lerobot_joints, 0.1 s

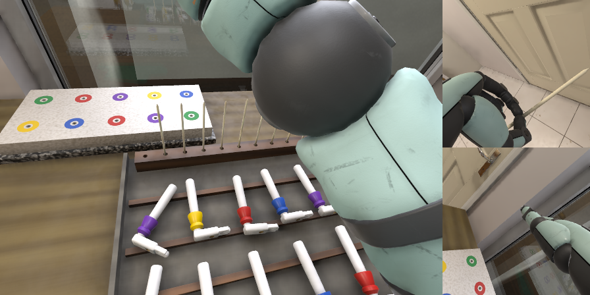R joints 135 15 -52 41 94 -84 45, 670 168 295, 19 14 -97, 78 58 24, 25, tips 46 87 63, 22 121 81, 3 129 86. L joints 73 54 49 62 31 -120 56, 577 686 94, 14 -14 -98, -42 -91 7, 0, tips 15 -32 90, 17 -44 92, 6 -37 54. Torso joints 73. Base. Head -14 23. Camera 288 -20 376, 67 -23 -70, -23 -97 10
{"right_j1.pos": 134.9, "right_j2.pos": 14.7, "right_j3.pos": -51.7, "right_j4.pos": 41.1, "right_j5.pos": 93.7, "right_j6.pos": -83.6, "right_j7.pos": 45.4, "right_grip.pos": 31, "right_thumb_x.pos": 46.3, "right_thumb_y.pos": 87.2, "right_thumb_z.pos": 62.5, "right_index_x.pos": 22.1, "right_index_y.pos": 121.0, "right_index_z.pos": 81.2, "right_middle_x.pos": 3.2, "right_middle_y.pos": 128.5, "right_middle_z.pos": 86.1, "left_j1.pos": 73.1, "left_j2.pos": 53.9, "left_j3.pos": 49.1, "left_j4.pos": 62.4, "left_j5.pos": 30.9, "left_j6.pos": -119.9, "left_j7.pos": 56.4, "left_grip.pos": 0, "left_thumb_x.pos": 14.7, "left_thumb_y.pos": -32.3, "left_thumb_z.pos": 90.2, "left_index_x.pos": 16.9, "left_index_y.pos": -44.0, "left_index_z.pos": 91.6, "left_middle_x.pos": 5.6, "left_middle_y.pos": -37.0, "left_middle_z.pos": 54.3, "t1.pos": 72.5, "forward.pos": 0.0, "left.pos": 0.0, "turn_left.pos": 0.0, "pan.pos": -14.2, "tilt.pos": 23.0}

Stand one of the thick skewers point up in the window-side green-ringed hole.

{"right_j1.pos": 134.9, "right_j2.pos": 14.7, "right_j3.pos": -51.7, "right_j4.pos": 41.1, "right_j5.pos": 93.7, "right_j6.pos": -83.6, "right_j7.pos": 45.4, "right_grip.pos": 31, "right_thumb_x.pos": 46.9, "right_thumb_y.pos": 87.0, "right_thumb_z.pos": 62.7, "right_index_x.pos": 22.0, "right_index_y.pos": 120.7, "right_index_z.pos": 81.8, "right_middle_x.pos": 3.2, "right_middle_y.pos": 128.1, "right_middle_z.pos": 86.7, "left_j1.pos": 76.4, "left_j2.pos": 48.5, "left_j3.pos": 57.0, "left_j4.pos": 71.1, "left_j5.pos": 35.9, "left_j6.pos": -129.9, "left_j7.pos": 58.2, "left_grip.pos": 0, "left_thumb_x.pos": 15.4, "left_thumb_y.pos": -34.9, "left_thumb_z.pos": 88.9, "left_index_x.pos": 17.0, "left_index_y.pos": -40.8, "left_index_z.pos": 89.4, "left_middle_x.pos": 5.5, "left_middle_y.pos": -37.0, "left_middle_z.pos": 54.2, "t1.pos": 72.5, "forward.pos": 0.0, "left.pos": 0.0, "turn_left.pos": 0.0, "pan.pos": -14.1, "tilt.pos": 23.0}
